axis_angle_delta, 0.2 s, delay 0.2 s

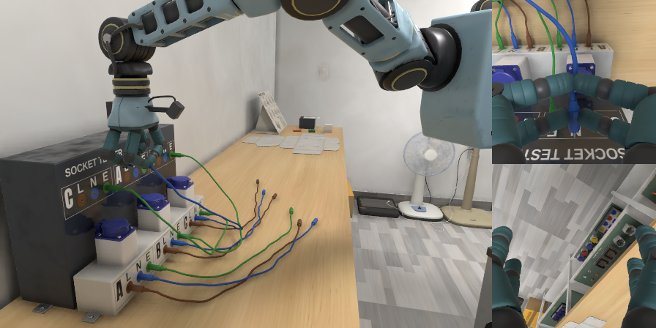R 344 -247 359, 0 0 -100, 0 100 0, 112, tips 19 -66 131, 19 66 131, -19 66 131, -19 -66 131. L 136 705 239, 0 0 -100, -85 53 0, 0, tips 19 5 108, 19 -7 108, -19 -10 107, -19 11 107. Base. Camera -498 688 416, 93 -27 -26, -27 -96 0

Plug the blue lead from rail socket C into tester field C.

right position: 0.1 -0.2 -0.1
left position: 0.1 -0.1 -0.4; rotation: 0.84 0.54 -0.11 0.1; thumb: 0.0 -0.8 -0.7; index: 0.0 1.3 -1.1; middle: 0.0 1.1 -0.9; ring: 0.0 -1.2 -0.9
base: 0.0 0.0 0.0
